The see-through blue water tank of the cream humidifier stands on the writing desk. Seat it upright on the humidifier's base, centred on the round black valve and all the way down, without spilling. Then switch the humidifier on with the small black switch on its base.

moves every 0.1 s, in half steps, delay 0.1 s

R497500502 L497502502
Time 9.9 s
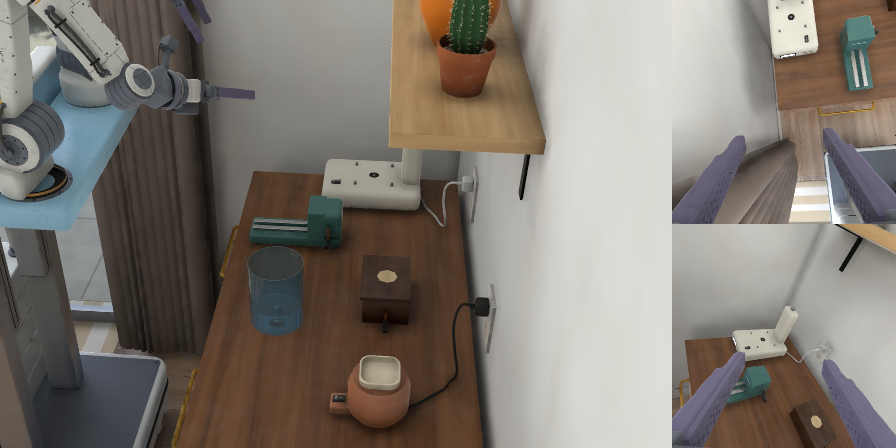C535 R457684616562539568579471445080e364607583 L429696723539592508491512401080e361608664

R497502495 L501504497499502498500
R498506482498502501500 L511506488498506497497
R500512457499506503500 L531510468497512495500
R502518430498508504500 L553516446493520493497
R500526405497512507500 L573520426491528489500
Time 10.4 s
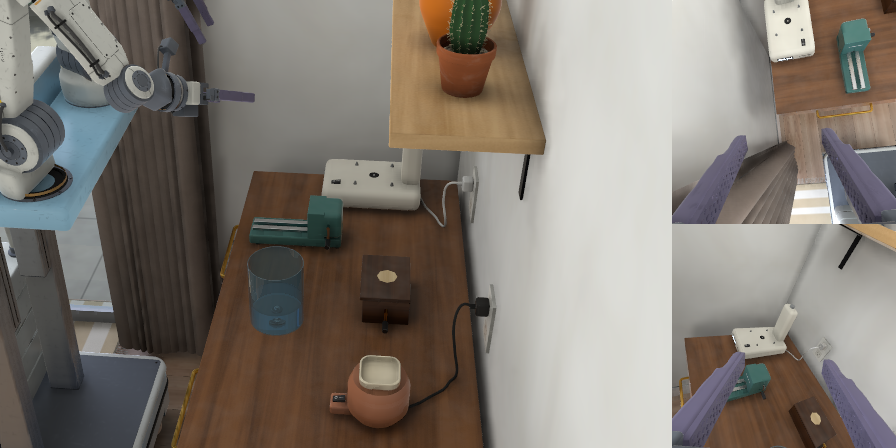C535 R457685613562540567578471445080e364607583 L431697720541591506489511401077e361608665

R498530387495514508500 L587524414490534488500
R489534378497516509500 L592526404488536486500
R480534374499516510500 L593528398488536486495
R468534375500516512500 L589530394487536487500
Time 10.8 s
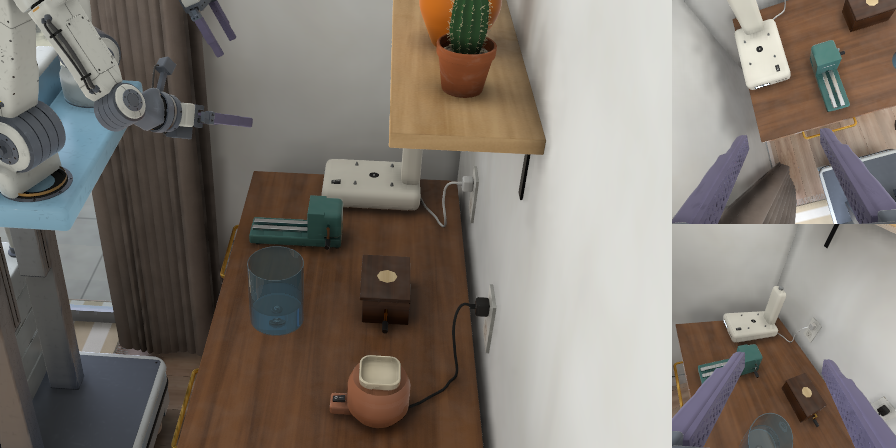C535 R457690596565544562575474440080e369607580 L445700707546589493472507404074e363607671

R458534377502516511500 L582532389487534487500
R445534380503516512500 L575534384488532489500
R436532384505516511500 L567536380491530489495
R424530392508516512500 L561536378492530491500
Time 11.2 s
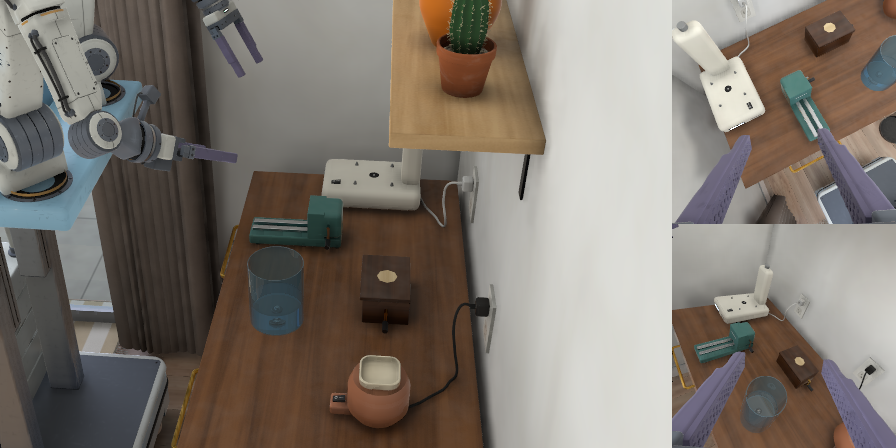C535 R451695575568547557571479433080e373608572 L460706688548585478454503411069e373607677

R417528399508516512500 L558538376490530492497
R412528409509514511500 L551540373490528492500
R412524421509514511500 L545544372490528492500
R424520439510512508500 L535546372493526493500
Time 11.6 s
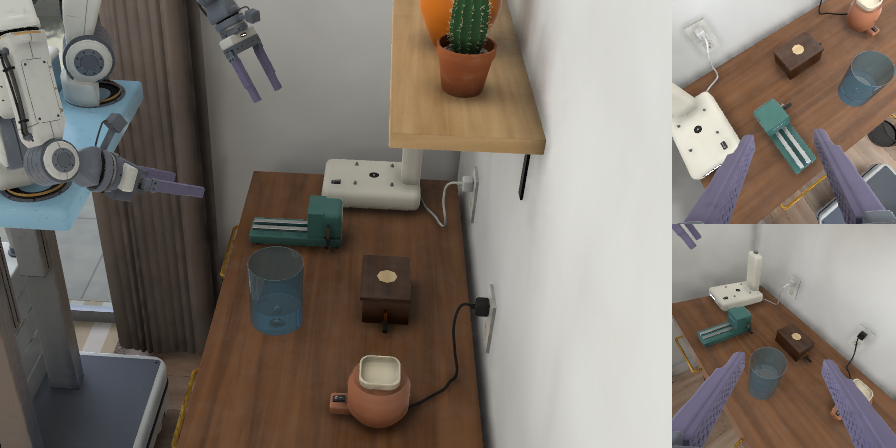C535 R438700557570549553565487425080e372610563 L470712667547581466440501420061e385608679

R442514459 L527550373494526494495
R463510476504504502500 L518552371495524496500
R481504489501502502500 L511556371496524498500
R491502497 L505558370496524498500
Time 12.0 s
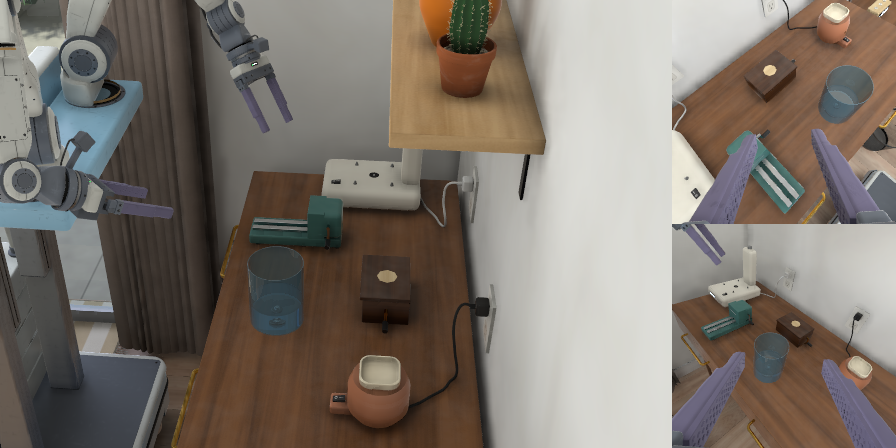C535 R428703549571548551561492421080e369611557 L475720646543579456429500430056e398612675

L501558370497524499496
L493562373497524499500
L484564374500524500497
L475568378500522500500
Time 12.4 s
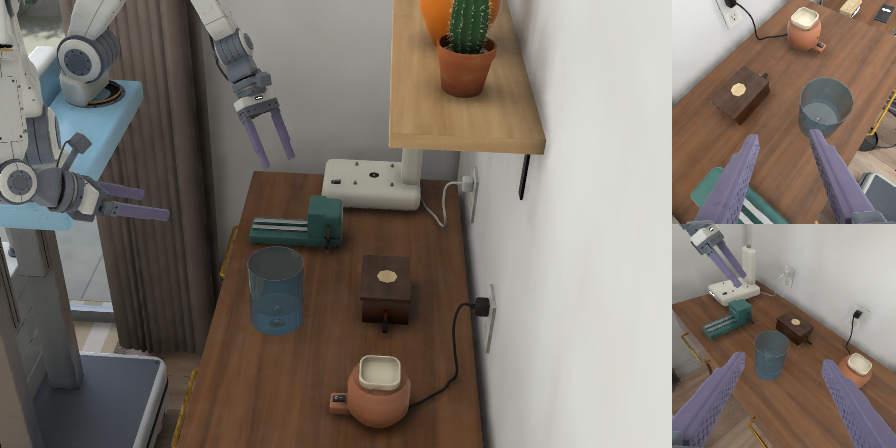C535 R427703548571549551561493421080e369611557 L476730624537578450420499441052e410618666

L465570382502522499500
L456572385503522501500
L453574388503522501496
L451572393504522502500
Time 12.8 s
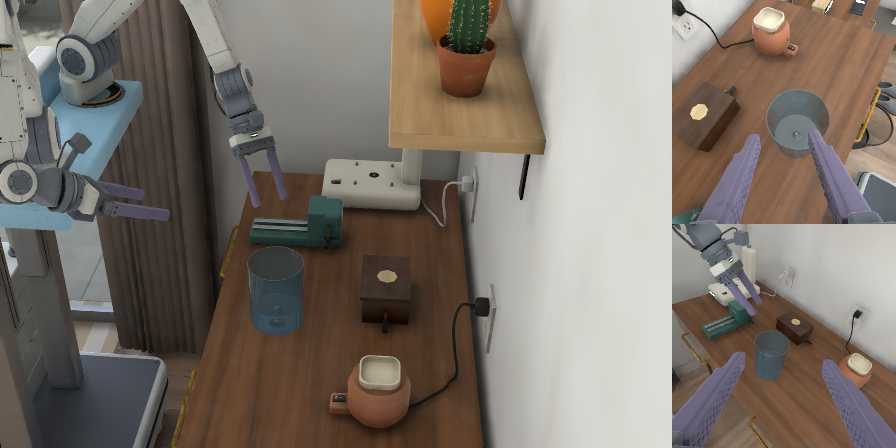C535 R427703548571549551561493421080e369611557 L472741603529579446412500452049e417626653

L453568399504520502500
L461556418503518501500
L468542440502512499500
L479526464500508500500
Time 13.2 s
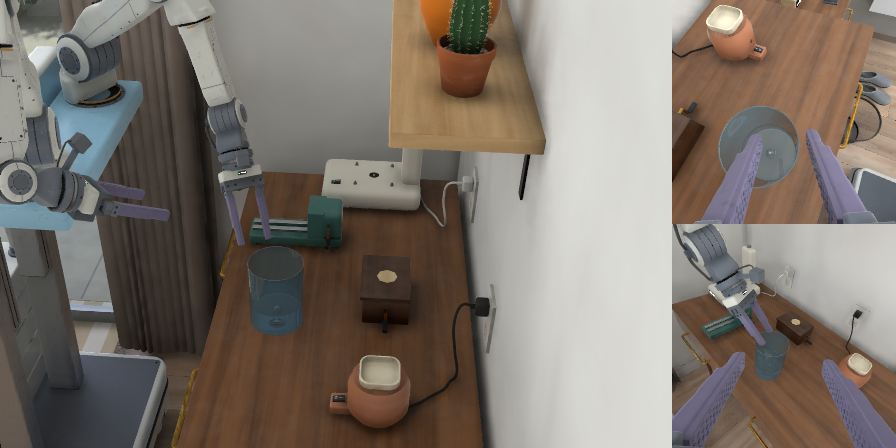C535 R427703548571549551561493421080e369611557 L465752586522581445407500463045e420635640

hold
L492506495
hold
hold
